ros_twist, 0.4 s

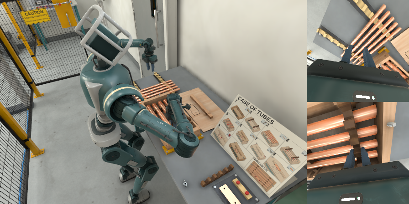R 311 -202 88, 0 1 -100, 0 -100 -1, 19. L 399 303 189, 1 2 -100, 46 -89 -1, 32. Base. Camera -55 -860 941, 27 70 -66, 90 -42 -8

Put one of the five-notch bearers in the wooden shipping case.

right_twist: {linear: {x: 0.001, y: 0.000, z: -0.009}, angular: {x: 0.00, y: 0.00, z: 0.00}}
right_gripper: {position: 0.010}
left_twist: {linear: {x: 0.000, y: 0.000, z: 0.000}, angular: {x: 0.00, y: 0.00, z: 0.00}}
left_gripper: {position: 0.032}
cmd_vel: {linear: {x: 0.000, y: 0.000}, angular: {z: 0.000}}
